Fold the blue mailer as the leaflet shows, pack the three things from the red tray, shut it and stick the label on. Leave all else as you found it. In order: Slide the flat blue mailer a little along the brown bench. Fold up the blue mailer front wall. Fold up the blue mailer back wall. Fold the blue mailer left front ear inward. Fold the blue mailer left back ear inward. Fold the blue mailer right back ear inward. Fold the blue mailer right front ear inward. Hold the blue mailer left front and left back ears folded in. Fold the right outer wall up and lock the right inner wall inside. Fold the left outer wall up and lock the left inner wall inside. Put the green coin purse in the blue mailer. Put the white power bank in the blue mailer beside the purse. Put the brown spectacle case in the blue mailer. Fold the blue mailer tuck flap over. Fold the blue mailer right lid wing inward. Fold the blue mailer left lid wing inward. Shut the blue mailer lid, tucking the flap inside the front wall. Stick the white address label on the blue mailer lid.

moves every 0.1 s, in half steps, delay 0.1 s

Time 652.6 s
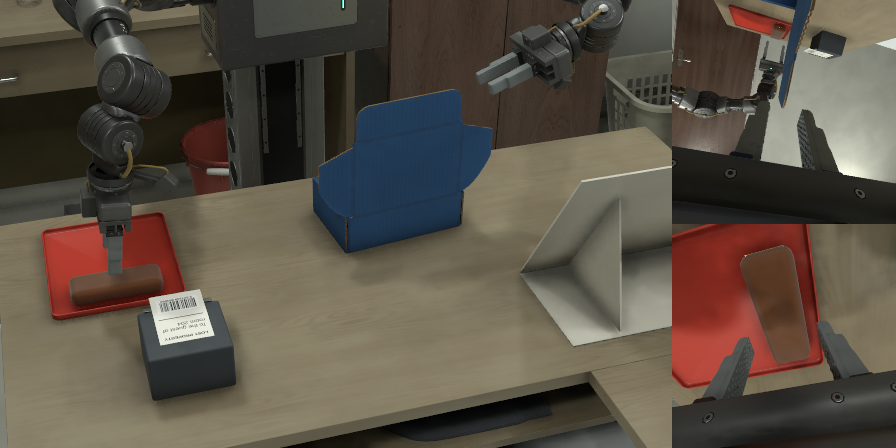C534 R412748593490599497529500404065e403664654 L558697645412531463539500408030e617688736

R500552500
R500536502e491530495
R500518500e492524497
R500508500
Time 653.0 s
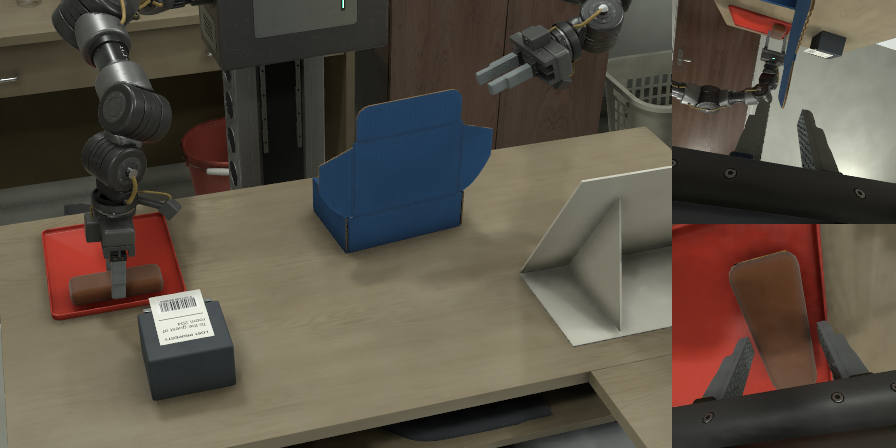C534 R412759593490599497529500404065e402671653 L558697645412531463539500408030e617688736

hold
hold
R500498500500500500496
hold
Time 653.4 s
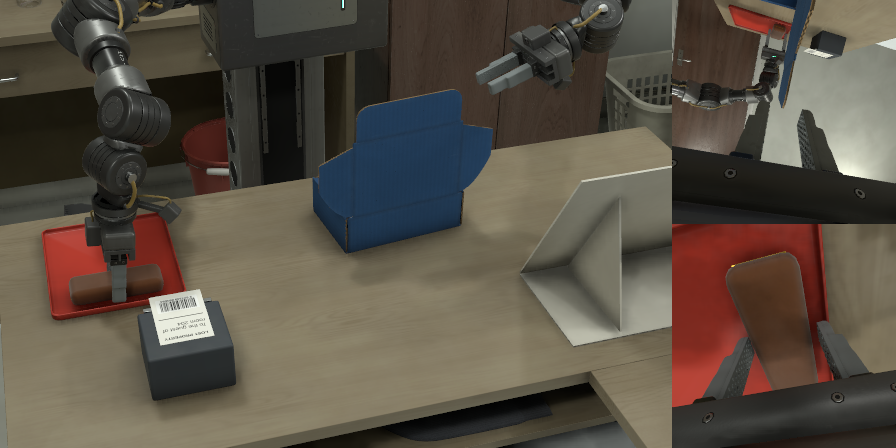C534 R412760593490599497529500404065e402672652 L558697645412531463539500408030e617688736

hold
R500500502500500500496
hold
R500500500500500500496
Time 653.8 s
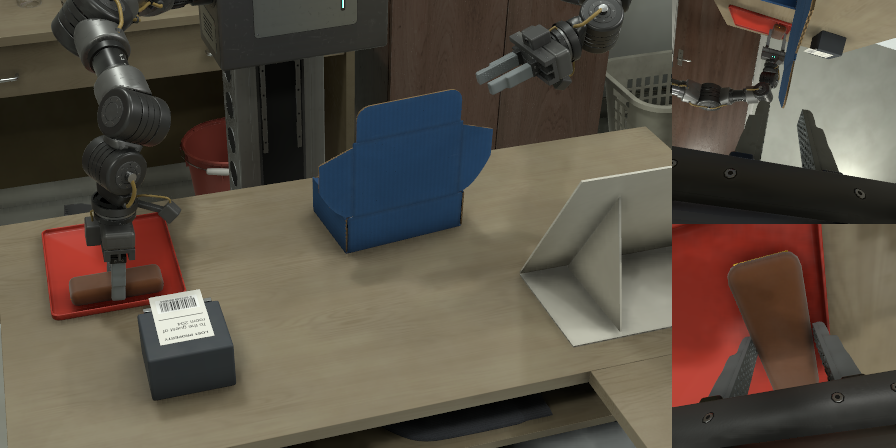C534 R412760593490599497529500404057e402672652 L558697645412531463539500408030e617688736

hold
R500498500500500500496
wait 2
R500498500
R500486500
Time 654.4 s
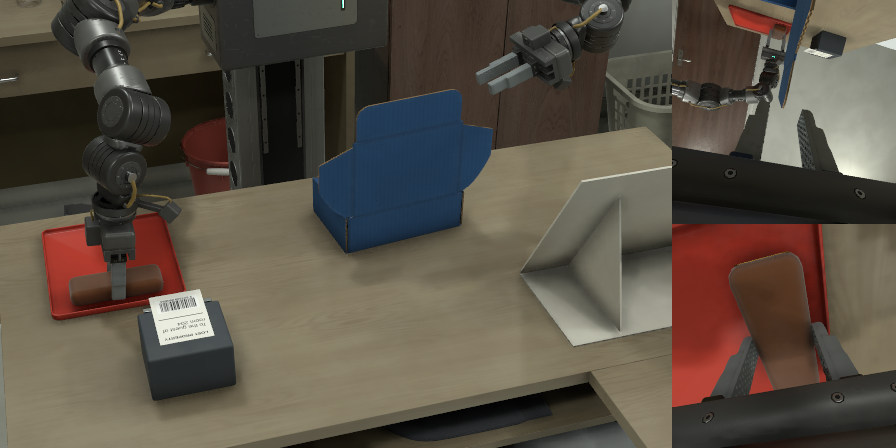C534 R412760593490599497529500404054e402672652 L558697645412531463539500408030e617688736

R500470500
R500450502
R500440502
R500456500
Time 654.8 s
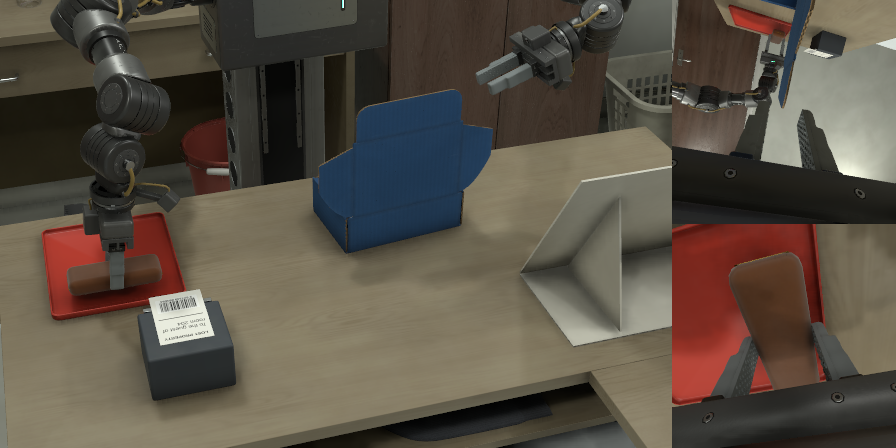C534 R412753593490599497529500404054e402669653 L558697645412531463539500408030e617688736

hold
hold
hold
hold
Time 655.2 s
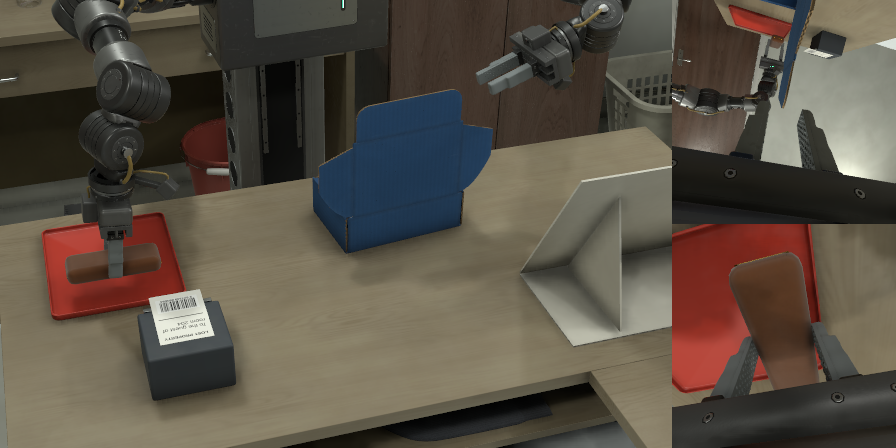C534 R412749593490599497529500404054e403666654 L558697645412531463539500408030e617688736

R500498502
R507496505
R537490519
R572480537500498500500
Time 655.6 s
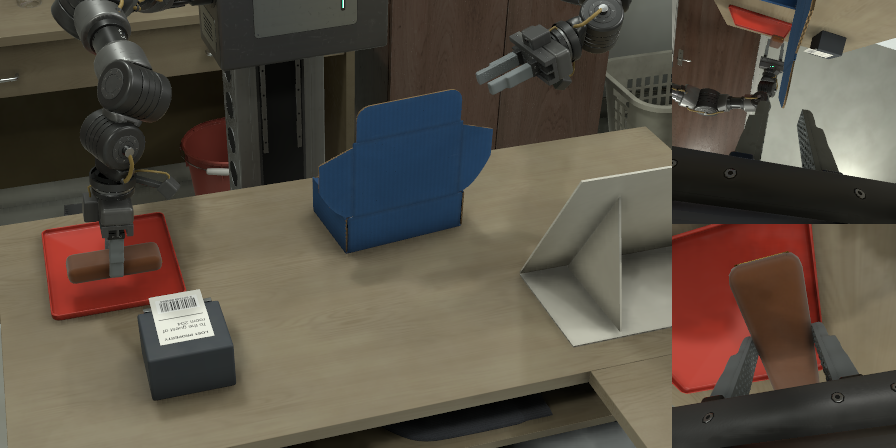C534 R413749594490599497529500404054e403666654 L558697645412531463539500408030e617688736

R596474550500496500500
R598472553500496500500
R598474551
R598474549500498500500e537468507
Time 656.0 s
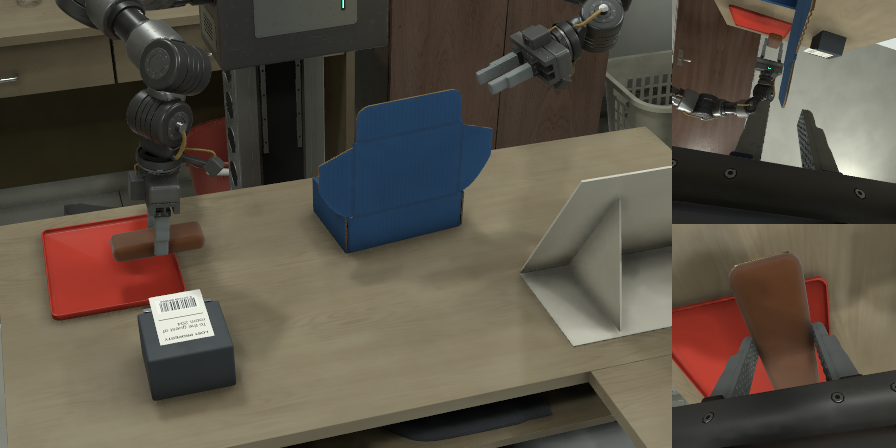C534 R431744603490599496531500405054e404661655 L558697645412531463539500408030e617688736

R598476549502496500500e548464510
R596474550e550468509
R596476550e552474509
R596476550500498498500e558468512
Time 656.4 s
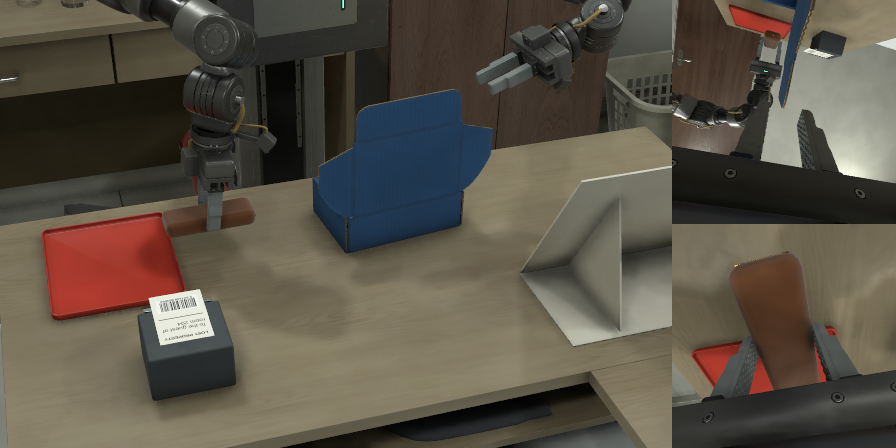C534 R450739613490599497532500405054e413655656 L558697645412531463539500408030e617688736

R596482550500496498500e562472514
R598484551500496500500
R598488551500496500500
R598494551
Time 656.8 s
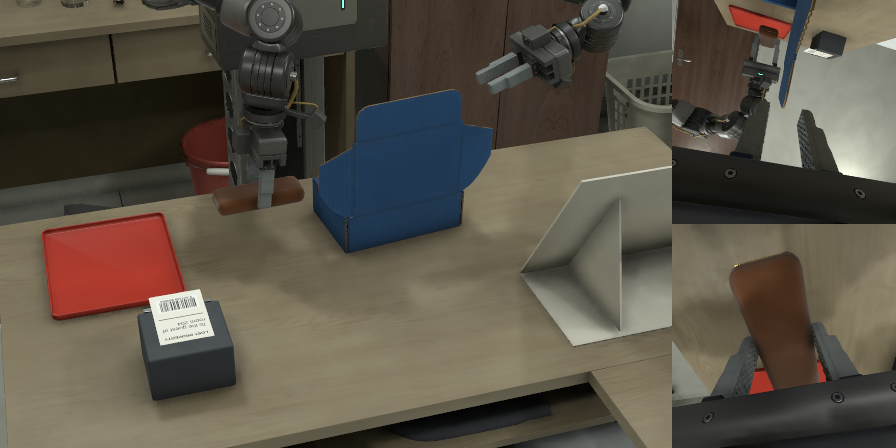C534 R470736623490599496534500406054e425649659 L558697645412531463539500408030e617688736

R598498551e577492520
R598500551500496500500e580490525
R600500551e583492529
R600502551
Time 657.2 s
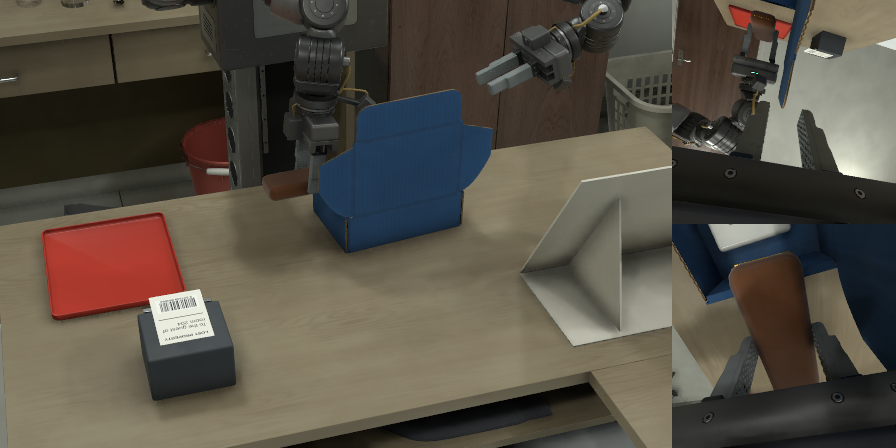C534 R489735634490599496536500407054e441648663 L558697645412531463539500408030e617688736

R598502549502498500500
R598502551502496498500
R593506548500496498500
R585514545
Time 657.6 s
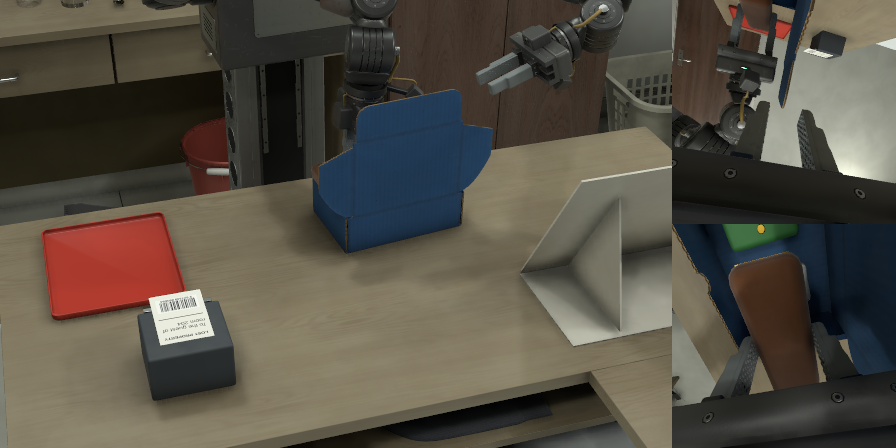C534 R509736644490599496538500408054e458649669 L558697645412531463539500408030e617687736

R559530532500498500500
R535548519
R513564506
R502572500
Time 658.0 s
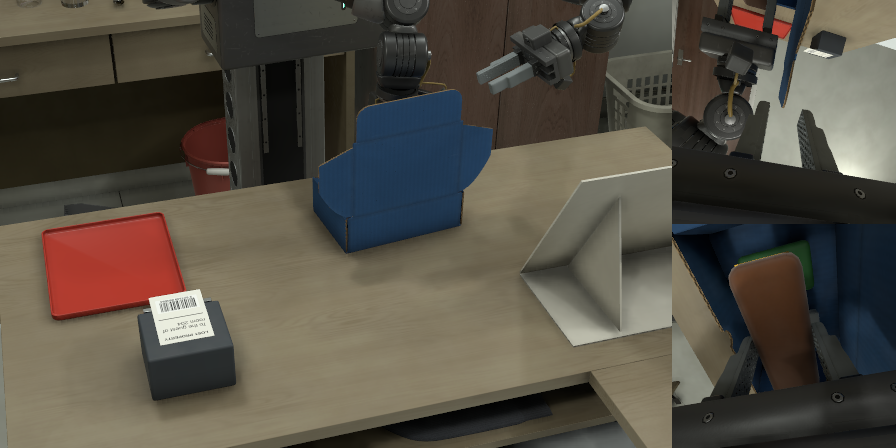C534 R520743650490599496539501408054e470655674 L559697645412531463539500408030e617687736

R500558498
R500540500
R500522500
R498512502498500500510
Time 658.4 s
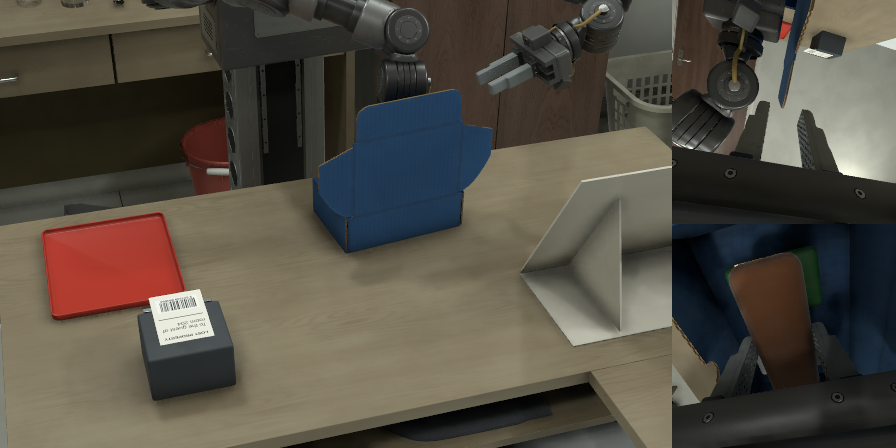C534 R520754650490599496539500408054e471663672 L558697645412531463539500408030e617687736

R498504500
hold
hold
hold
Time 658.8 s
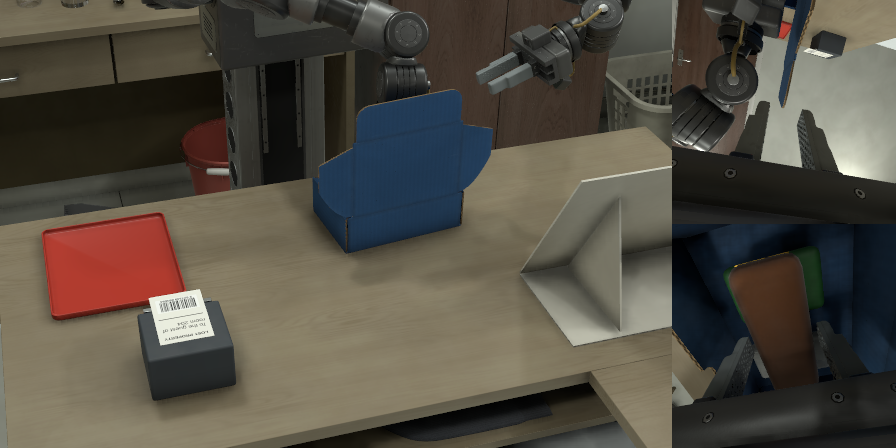C534 R520755650490599496539500408064e471664671 L558697645412531463539500408030e617687736

hold
R500454500
R496412501499500496497
R479396507498498482500
R457414512495496466500
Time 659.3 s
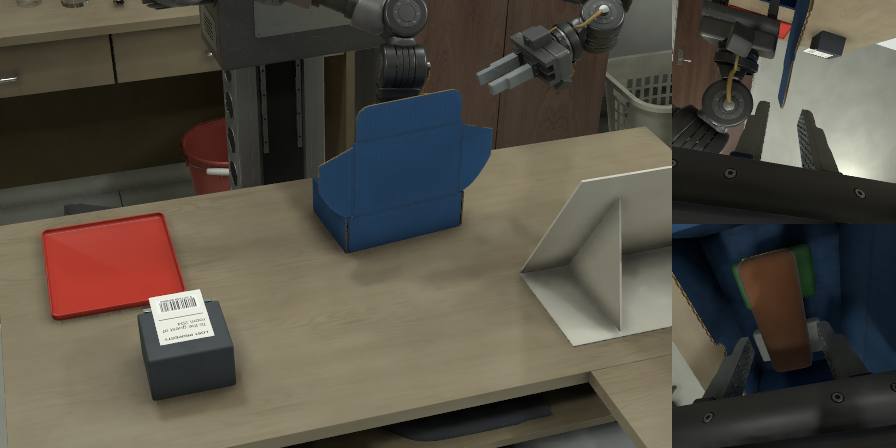C534 R520744650492600495539498408063e470658672 L559697645412531463539500408030e617687736

R432430505496496452497e302464428
R415444497499496448500
R407454484507496451497
R410458474514494458500
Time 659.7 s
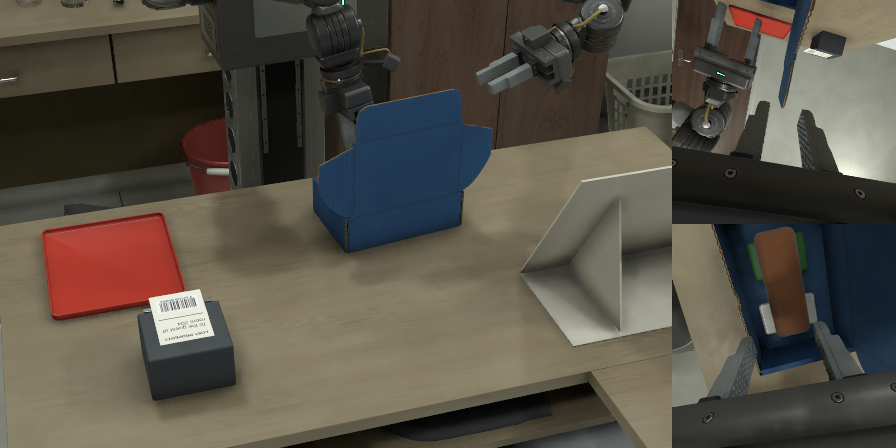C534 R506731650524597492539483409055e435649661 L558697644412531463539500408030e617688736

R414462459519494463497
R418462447522494467500
R430464429526496470497
R442464417531496474500
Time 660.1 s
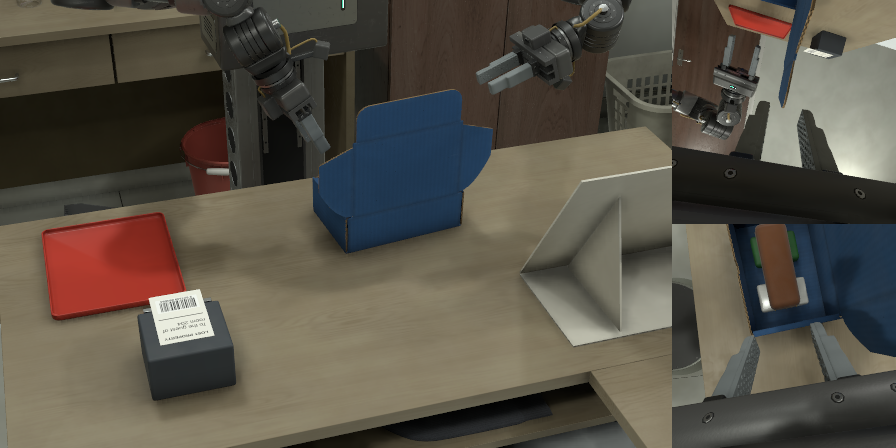C534 R489723641547588506539485409049e400656657 L558697645412531463539500408030e617688736

R457466409531498476497
R471470409529498478500 L500502498
R505482415522498483497 L479508491
R538498424513498488500 L455516482500500500497
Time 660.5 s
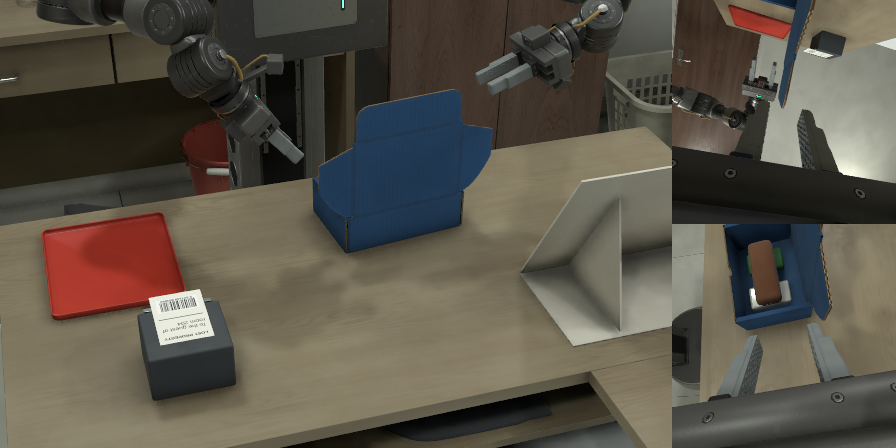C534 R481716623561576524539498408043e394662657 L558697644412531463539500408030e617688736

R563528457505500493497 L445520479
R568552493 L449520479
R567568519500500500497 L449516479
R560564524 L449514481500500500497
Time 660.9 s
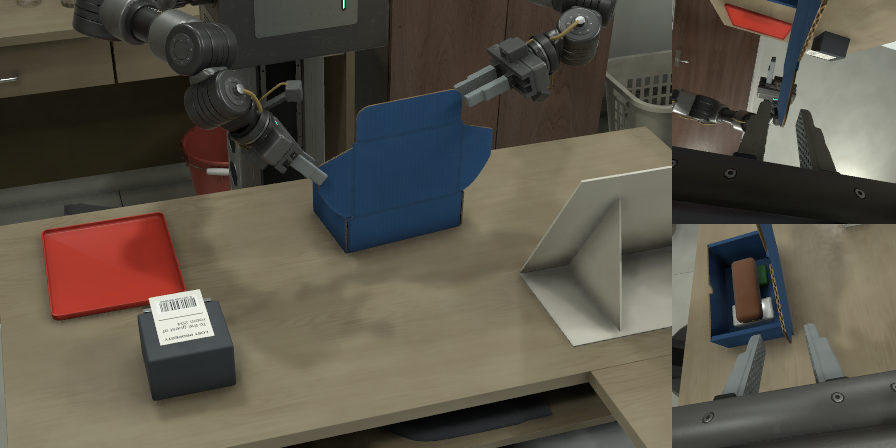C534 R493722617564572528539501408037e408666653 L548701640412531463539500408027e614691731

R539544519500500500497 L466512488
R517516506 L487506496500500500497
R502500502500502498497
L500496502500500500497
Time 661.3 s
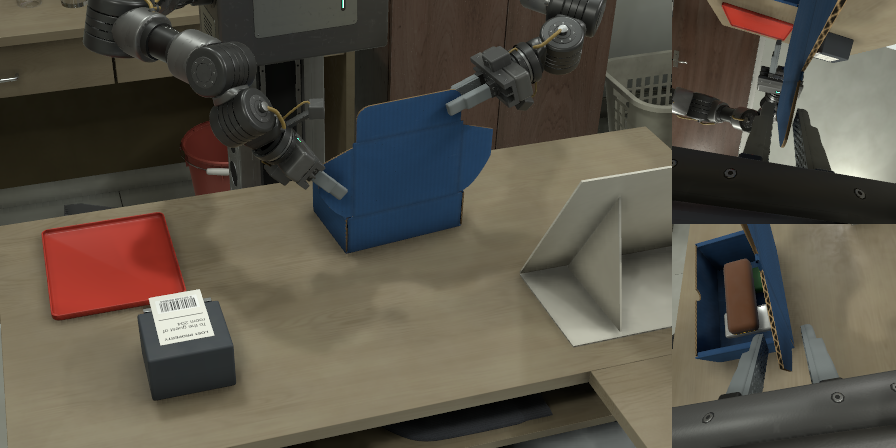C534 R500730619564572528540500408031e412672651 L542703638412531463539500408021e611693728

R498500500500500500497
R500500500 L500500498500500500497
R500500500500500500497
L500500500500500500497
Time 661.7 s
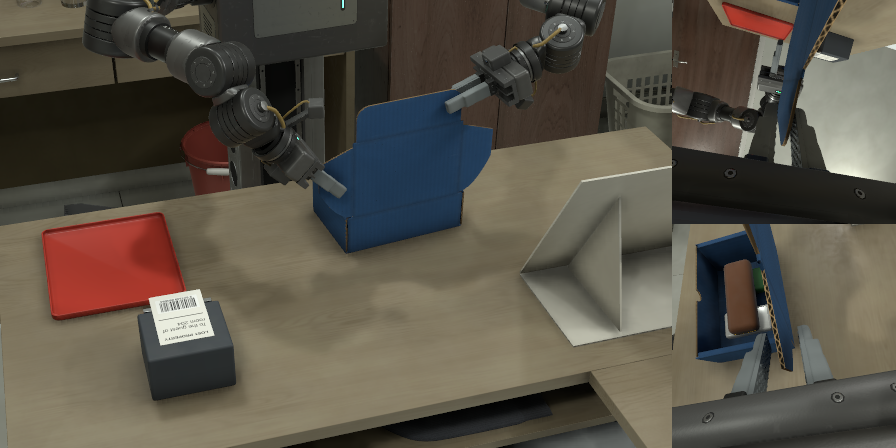C534 R499730620564572528540500408025e412672651 L542703638412531463539500408015e611693728

R498500500500500500497
L500498502500500500497
R502500500500500500497
L500500500500500500497
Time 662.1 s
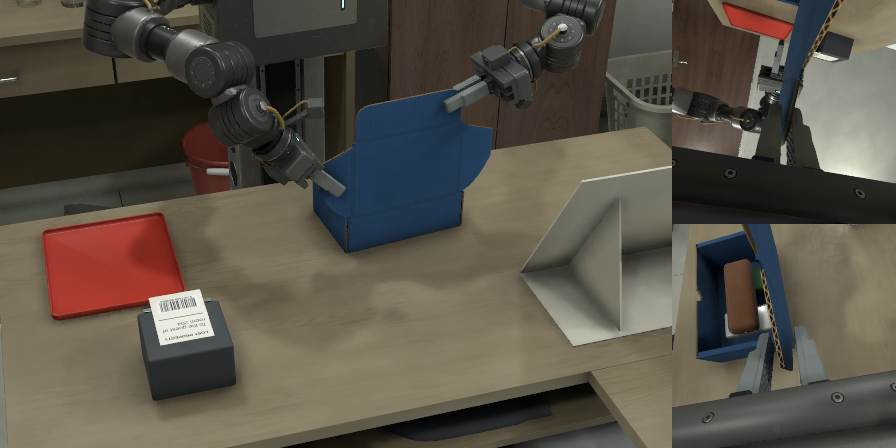C534 R499730619564572528539500408019e412672651 L542703638412531463539500408007e611693727

R500500502500500500497
hold
R498500500500500500497
hold
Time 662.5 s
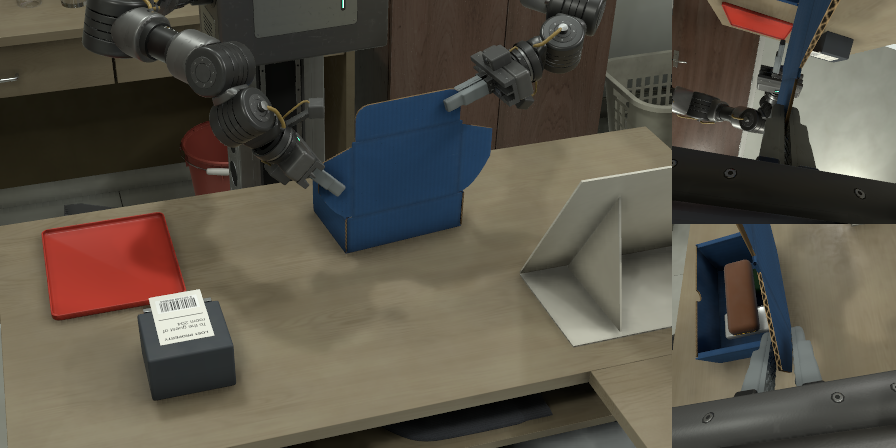C534 R499730620564572528539500408013e412672651 L542703638412531463539500408002e611693728

R500498500500500500497
hold
R500500500500500500497
hold
